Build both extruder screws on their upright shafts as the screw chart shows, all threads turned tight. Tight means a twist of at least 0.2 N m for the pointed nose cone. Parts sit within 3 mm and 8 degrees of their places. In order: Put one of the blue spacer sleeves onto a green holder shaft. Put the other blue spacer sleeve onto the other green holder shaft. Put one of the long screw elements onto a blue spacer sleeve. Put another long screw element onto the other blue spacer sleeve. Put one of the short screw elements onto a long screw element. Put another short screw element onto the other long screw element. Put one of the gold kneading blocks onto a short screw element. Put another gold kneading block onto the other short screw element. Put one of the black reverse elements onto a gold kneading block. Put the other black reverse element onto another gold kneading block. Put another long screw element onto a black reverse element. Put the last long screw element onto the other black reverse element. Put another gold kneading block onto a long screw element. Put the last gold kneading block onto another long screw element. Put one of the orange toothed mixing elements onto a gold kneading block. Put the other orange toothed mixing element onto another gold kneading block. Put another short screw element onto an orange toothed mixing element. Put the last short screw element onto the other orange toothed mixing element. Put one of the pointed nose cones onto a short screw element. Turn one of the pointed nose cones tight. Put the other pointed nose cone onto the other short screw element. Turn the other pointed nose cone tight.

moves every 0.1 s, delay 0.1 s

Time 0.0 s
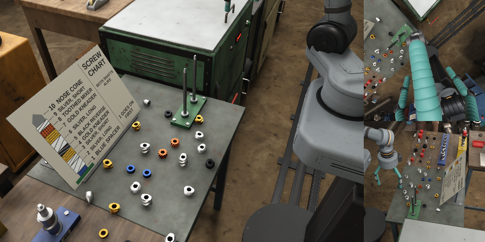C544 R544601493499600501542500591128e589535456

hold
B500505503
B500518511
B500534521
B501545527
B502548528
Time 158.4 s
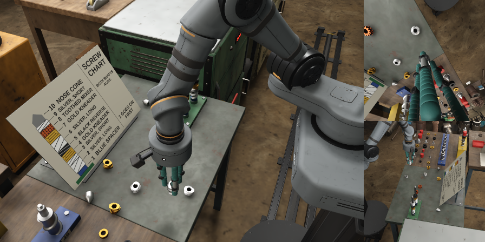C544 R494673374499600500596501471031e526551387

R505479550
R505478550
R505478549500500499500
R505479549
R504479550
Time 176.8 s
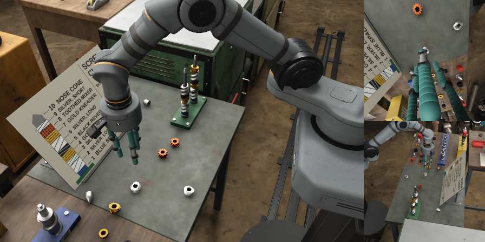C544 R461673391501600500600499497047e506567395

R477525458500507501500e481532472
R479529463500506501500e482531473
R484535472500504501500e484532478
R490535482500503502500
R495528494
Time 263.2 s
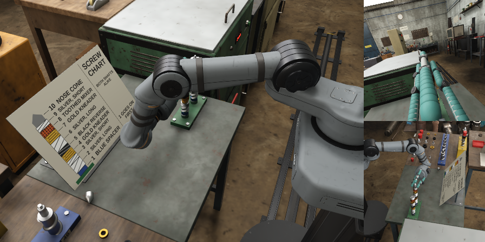C544 R504645468549477584570452446031e496611405

hold
hold
R505501502
R504501502
R503501501500501500500
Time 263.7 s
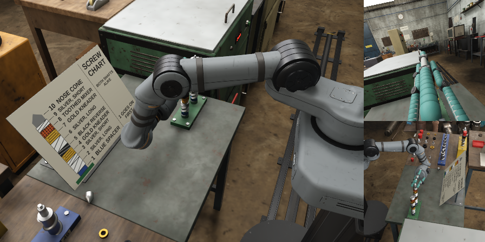C544 R504645468549477584570452446031e496611405

R502499501500499500500
R501498501
R500498501500499500500
hold
R500501500500499500500
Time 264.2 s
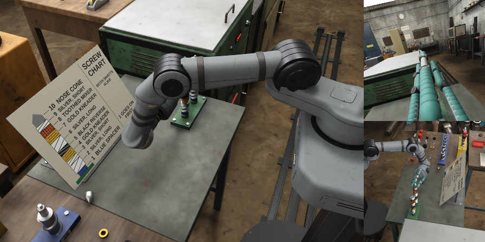C544 R504645468547477585571452448032e496610405

R500501500500499500500
R500501500
R500501500500499500500
hold
R500501500
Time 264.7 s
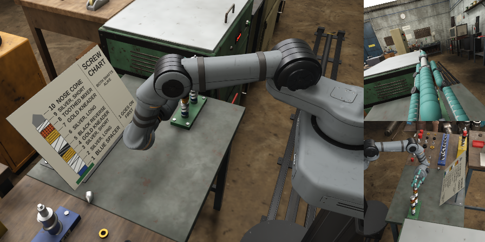C544 R504645468545477586572452449031e496610404

R500502500500500500500
R500501500500499500500
hold
hold
hold
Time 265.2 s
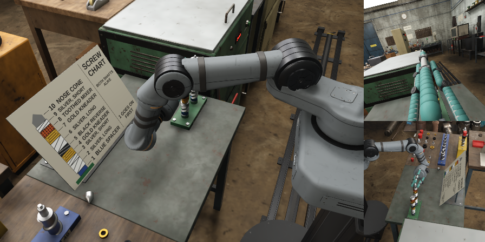C544 R504645468545476586572452450031e496610404

R501501499
R501501498
R501501497
hold
R500501496
R501501495
R500501493
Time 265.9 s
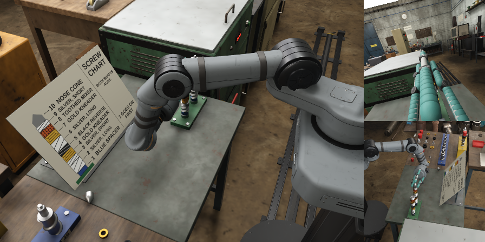C544 R504645467544476586572452450031e496610404

hold
R499501495500500500500
R499501497
R499501497501500500500
R499500498
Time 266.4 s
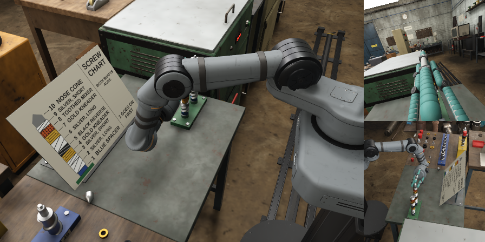C544 R504645467544476586572453450031e496610403

R498499499500499500500
R499498499
R499497500500498500500
R499499500
hold
